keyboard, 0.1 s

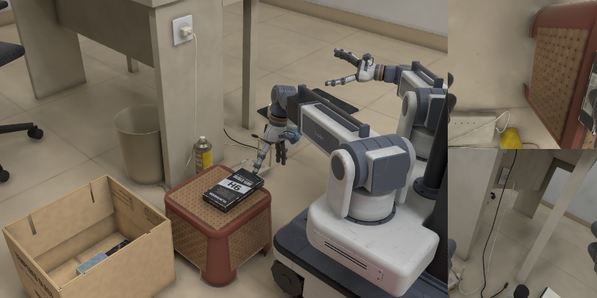R 396 742 1632, -92 5 38, 33 -43 84, 126, tips 0 -75 146, 12 74 147, -12 74 147. L 141 944 1306, -17 97 -19, -64 -25 -72, 126, tips 0 75 146, 12 -74 147, -12 -74 147. Camera 1172, -1 56 83, 100 1 0

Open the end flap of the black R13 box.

-
